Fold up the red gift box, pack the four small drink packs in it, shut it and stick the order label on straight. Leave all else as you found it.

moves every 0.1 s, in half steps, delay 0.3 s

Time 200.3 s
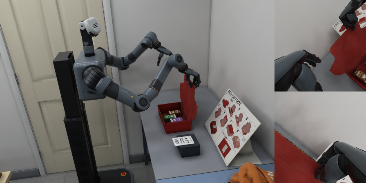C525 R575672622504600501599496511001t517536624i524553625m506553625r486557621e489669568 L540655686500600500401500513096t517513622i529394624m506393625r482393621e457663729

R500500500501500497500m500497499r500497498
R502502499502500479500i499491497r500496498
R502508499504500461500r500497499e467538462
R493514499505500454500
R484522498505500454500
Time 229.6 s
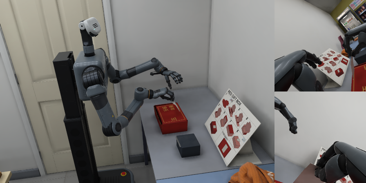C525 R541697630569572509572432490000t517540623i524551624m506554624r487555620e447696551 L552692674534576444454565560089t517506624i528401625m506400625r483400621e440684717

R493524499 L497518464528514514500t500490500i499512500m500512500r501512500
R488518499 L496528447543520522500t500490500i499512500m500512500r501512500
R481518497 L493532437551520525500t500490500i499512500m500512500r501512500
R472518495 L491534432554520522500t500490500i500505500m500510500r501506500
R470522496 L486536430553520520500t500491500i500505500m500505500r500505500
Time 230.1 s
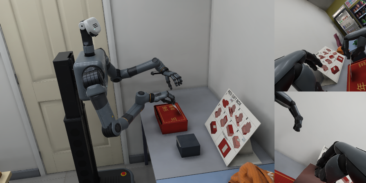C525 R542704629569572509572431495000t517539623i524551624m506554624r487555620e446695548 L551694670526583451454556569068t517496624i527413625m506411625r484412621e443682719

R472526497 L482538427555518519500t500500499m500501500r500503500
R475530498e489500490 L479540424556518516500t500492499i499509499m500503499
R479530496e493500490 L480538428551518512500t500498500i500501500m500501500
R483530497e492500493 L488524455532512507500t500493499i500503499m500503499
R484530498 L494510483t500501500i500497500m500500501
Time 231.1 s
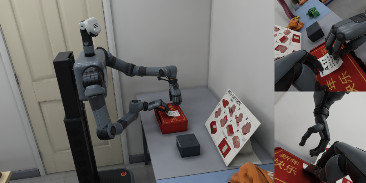C525 R530718627569572509572431495000t517539623i524551624m506554624r487555620e439696544 L545712642493598520472479594038t517480623i526426624m506425625r485424621e472669707

Rt501507498i500495498m500497499 L499528494
Rt500502499i500498499m500499499 L499516498
Rt500499500i500501500m500501500r500501500
Rt500499500i500501500m500502500r500502500 Li500498501
Rt500498500i500502500m500502500r500503500 Li500497501
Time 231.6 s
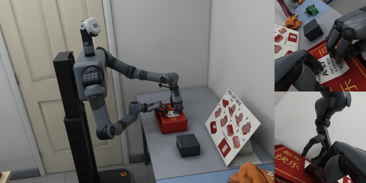C525 R530720628569572509572431495000t517539623i524551624m506554624r487555620e439696544 L546722636493598519472480594039t517482623i526426624m506425624r485424621e473672702

Rt500497500i500503500m500503500r500503500 Li500496501
Rt500493500i501507500m500506500r500506500 Li500495501
Rt500492500i501509500r500504500 Li500494501
Rt500492500r500503501
Rm500502501 Li501493501
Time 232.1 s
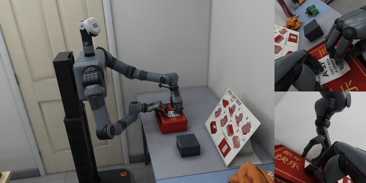C525 R529720627569572509572431495001t517537623i524553624m506556624r486558620e439696544 L546722635494598519472480594038t517482623i526428624m506425624r485424621e473672701

Rt500496501
Li501492501
hold
Rt501501500 Li501492501
Li501491502
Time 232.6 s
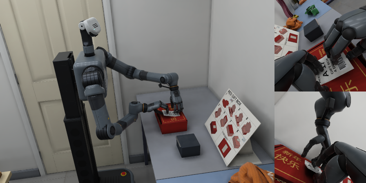C525 R530720627569572509572431495018t516528623i525562624m506562624r486562621e439696544 L546722635494598519472480594039t517482623i526427624m506425624r485424621e473672701

R500500500t501502500
R498496501t501502500
R493490499t501502500 L498508501i501491501
R480488496 Li501490501
R467486491t500497500i500503500m500503500r500504500
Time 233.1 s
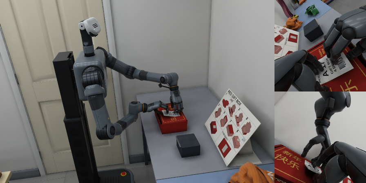C525 R529720627569572509572431495018t517528624i525562624m506562625r486562621e439696544 L546722636494598519472480594039t517482623i526427625m506425624r485424621e473672702

R463476482t500498500
R468466473i500503500m500503500 Li501490500
R479456459500498500500t500494500i501507500m500507500r499507500
R494448448500496500500t500498500i500503500m500503500r500502500 Li501490500
R509450437500492500500t500493500i501507500m500507500r499507500e495462430
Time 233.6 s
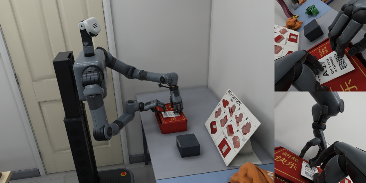C525 R523716625569572509572431496020t517528624i525564624m506564625r486565621e434695541 L546722636494598519471480594040t517482623i526426625m506425624r485424621e473672702

R520456427500488500500t500498500i500502500m500502500r500502500e502448418 L500508500
R525458425500486500500t500493500i501507500m500507500r499507500 L512508501497500499500
R522462433500486500500t500489500i501510500m500510500r499510500 L517510503495498498500
R514476458500490500500t500484500i501515500m500515500r499512500 L496510502497494499500
Rt500482500i502517500m500517500r499515500 L469510499500492500500
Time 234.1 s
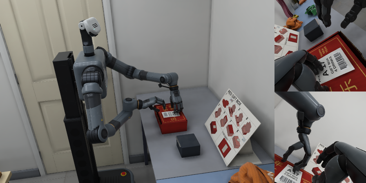C525 R522703611568572514573431500032t517522624i526571624m506571625r485572621e431687524 L546722636494598519471480594040t517482623i526425625m506425624r485424621e473672702

Rt500485500i501514500m500515500r499515500 L453510497501490502500i500495500
L448512497501490502500
L448512497503490503500i500499500
L448514497503490503500i500501501
L452512495503490503500i500502501
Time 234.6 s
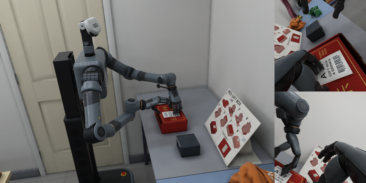C525 R525697602567572519572431506072t517503624i528591625m506591625r484590622e430678514 L543722635495599515466484593043t517482623i527419625m506425624r485424621e469675704

L454510496503488503500i500503501
L453512497503488503500i500503500
L455510498503490503500
L471510500i500502500
L487502501
